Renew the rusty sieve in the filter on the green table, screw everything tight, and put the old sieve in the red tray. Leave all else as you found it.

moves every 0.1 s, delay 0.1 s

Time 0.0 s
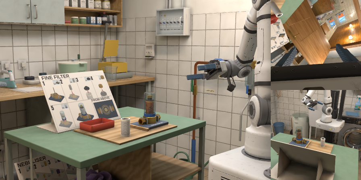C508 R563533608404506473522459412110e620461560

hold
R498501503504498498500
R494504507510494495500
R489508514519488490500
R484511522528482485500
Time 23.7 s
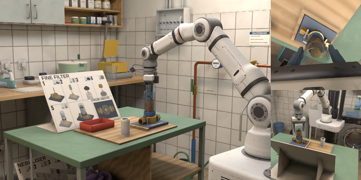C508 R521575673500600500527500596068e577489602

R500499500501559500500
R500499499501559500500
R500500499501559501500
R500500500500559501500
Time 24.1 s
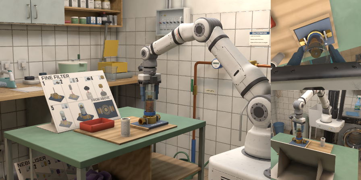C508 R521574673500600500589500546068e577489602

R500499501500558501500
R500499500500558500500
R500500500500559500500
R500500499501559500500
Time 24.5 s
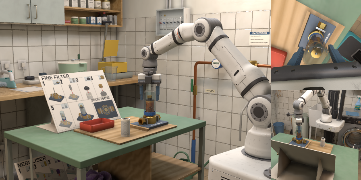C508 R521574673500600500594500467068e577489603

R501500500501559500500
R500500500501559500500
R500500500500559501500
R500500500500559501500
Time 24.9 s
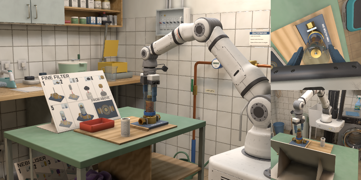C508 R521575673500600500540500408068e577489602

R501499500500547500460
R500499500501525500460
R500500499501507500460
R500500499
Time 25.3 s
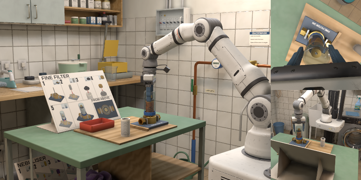C508 R521575673500600500479500402068e577489603

hold
hold
R500500500500500500460
R500500500500500500490
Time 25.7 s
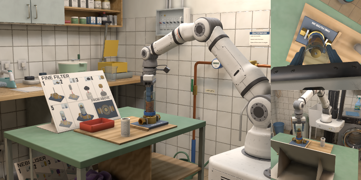C508 R521575673500600500479500402058e577489602

R500499500500488500490
R500499500500466500490
R500499500499449500500
R500499500499442499500
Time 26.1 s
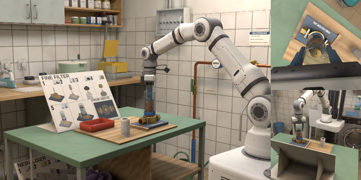C508 R521575673500600500498500400058e577489602

R500499500499441499500
R500499500499441499500
R500499500499441499500
R500499500499441499500
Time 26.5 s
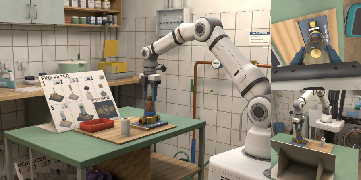C508 R521575673499600500571501430058e577489602

R500499500499441499500
R500499500500441498500
R500499500500441498500
R500499500500441498500
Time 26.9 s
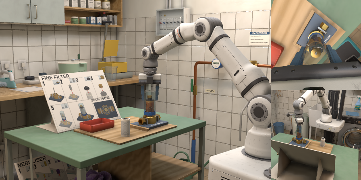C508 R521574673499600500600501504058e577489602

R500499500500441498500
R500499500500441498500
R500499500500441498500
R500499500501441498500
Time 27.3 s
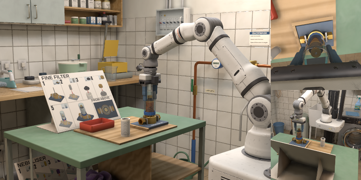C508 R521574673498600499566501575058e577489602

R500499500501441498500
R500499501501441499500
R500499500501441499500
R500499500501441499500
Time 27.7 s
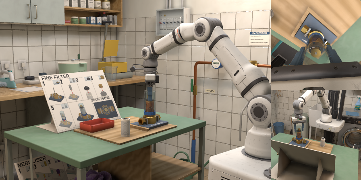C508 R521574673499600499490501600058e577489603

R500499500501441499500
R500499500501441499500
R500498500501441499500
R500496500500441500500
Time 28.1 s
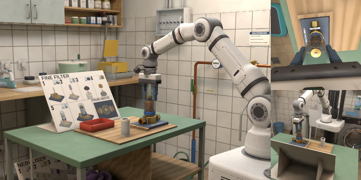C508 R521574673500600499421500561058e577489602

R500496500500453500500
R501497500500475500500
R500499500
hold
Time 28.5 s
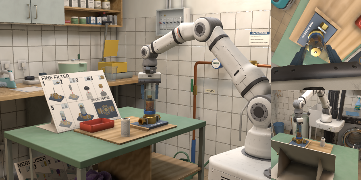C508 R521573673500600500400500503058e577489602

hold
R500490500
R501478500500502500500
R501460500500515500500
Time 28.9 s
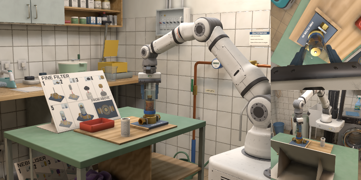C508 R521572673500600500400500502058e577489602

R500448499500529500500
R498440499500538500500
R496443496500538500500
R487459489500536500500
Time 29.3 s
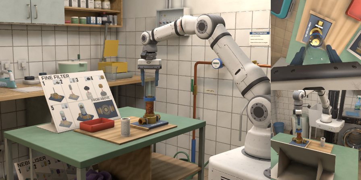C508 R521553673500600500406500535058e579486600

R475479480500533500500
R463503471500531500500
R457521466500530500500
R456534465500529500500
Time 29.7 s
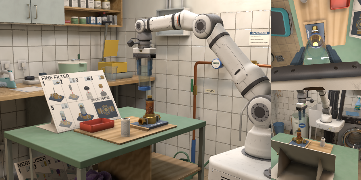C508 R512543666500600500432500574058e575486597

R457538466501529500500
R459541468501530501500
R460543469500530501500
R462544469500531501500
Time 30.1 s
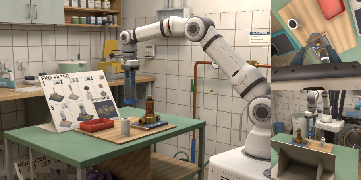C508 R495558652500600500467500595058e566489592

R462545470500531501500
R464545471500531501500
R467544474500532501500
R475536481500534500500
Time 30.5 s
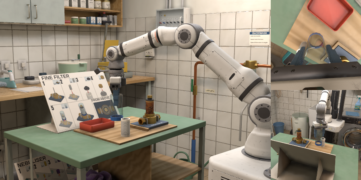C508 R479576640500600500510500600058e556497590

R484526487500533501500
R494515494500523501500
R499509498
R500504500
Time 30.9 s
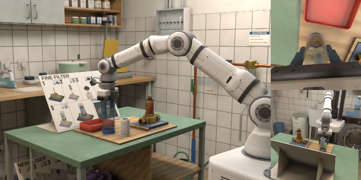C508 R472588634500600500550500587058e550503589

hold
hold
R500500500500500500520
hold
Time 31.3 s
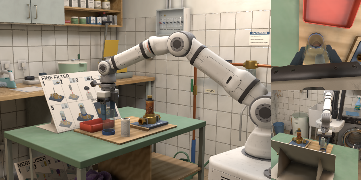C508 R472589634500600500551501586058e550503589

hold
hold
hold
hold
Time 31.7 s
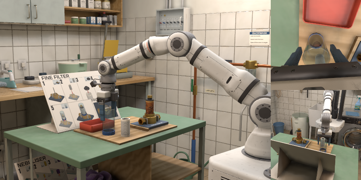C508 R472589634500600500551501586078e550503589

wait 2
R500491500
R500480500500503500500
R500469500501518500500
R502466500501536500462
R507469505500547500500
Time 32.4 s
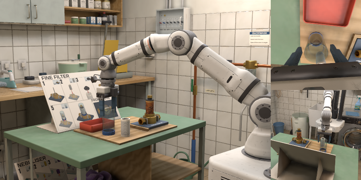C508 R472582634500600500558500581078e551501588

R515474512500551500500
R527480521500553500500
R537481528500555500500
R544483533500557501500
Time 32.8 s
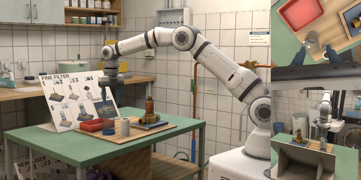C508 R477572638500600500597500526052e555496589

R545485535500557500500
R544488535500558500500
R544489535500558500500
R546490535501558500500
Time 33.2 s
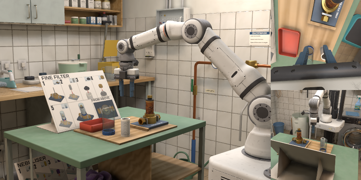C508 R495565652500600499586500449040e566490593

R545490535501557500500
R542493533501557500500
R538496530500557500500
R528498522500554500500
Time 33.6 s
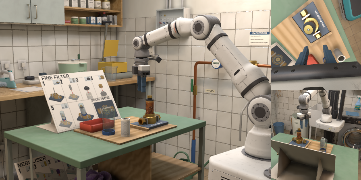C508 R515562668499600500514500401040e576487599

R518500514500549500500
R507501506501531499500
R503501502501513499500
hold
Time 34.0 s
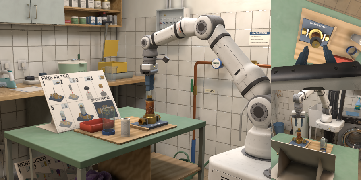C508 R521562673500600500460499408040e578487601

R500500499500500500500
R500500500
R500504500
R500511499
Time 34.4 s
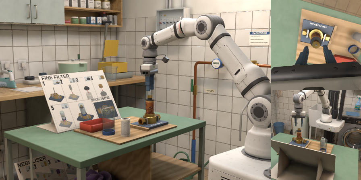C508 R521562673500600500459500409040e578487601

R500518499
R500520499
R500517500
R500511499
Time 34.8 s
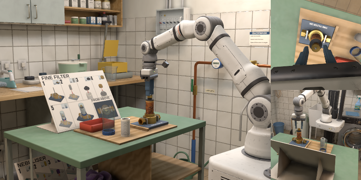C508 R521569673500600500459500409040e578488601

R500505499
hold
R501500500
R500500500500500500460
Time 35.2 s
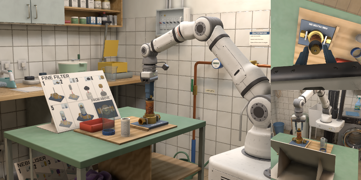C508 R521571672500600500459500409040e577488602

R500500500
hold
hold
hold
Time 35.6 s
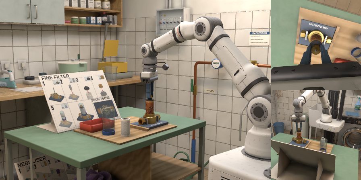C508 R521571673500600500459500409023e577488602

hold
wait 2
R500500499500475500500
R500500499499450500500
R500500499499436500500
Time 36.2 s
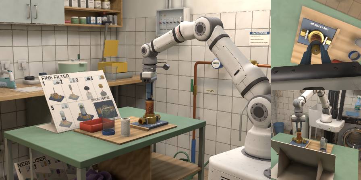C508 R521571673500600500477500403023e577488602

R500500499499435500500
R500500499499435500500
R500500499499436500500
R500500499499436499500
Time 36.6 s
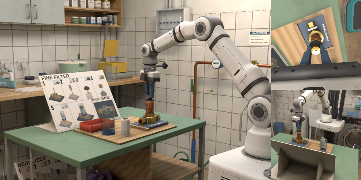C508 R521571673499600500562501422023e578488602

R500500499499436499500
R500500499499436499500
R500500499499436499500
R500500499499436499500
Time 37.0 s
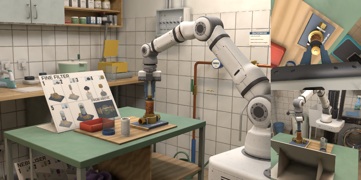C508 R521571673499600500600501498023e578488602

R500500499500436499500
R500500499500436499500
R500500499500435499500
R500500499499436499500
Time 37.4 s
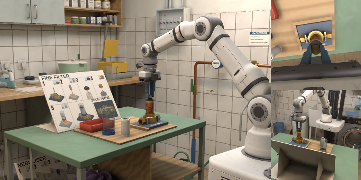C508 R521571673499600500565500576023e578488602

R500500499499436499500
R500500499500436500500
R500500499500436500500
R500500499499436500500
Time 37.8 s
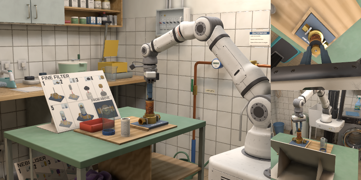C508 R521571673499600500481500598023e577488602

R500500499499436499500
R500500499500436499500
R500500499500436500500
R500500499499435500500
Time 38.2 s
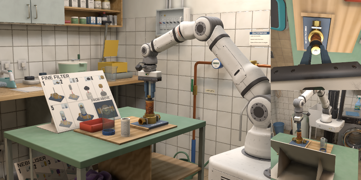C508 R521571673500600500412500548023e577488602

R500500499499440499500
R500500499499460499500
hold
R500500499500497500500
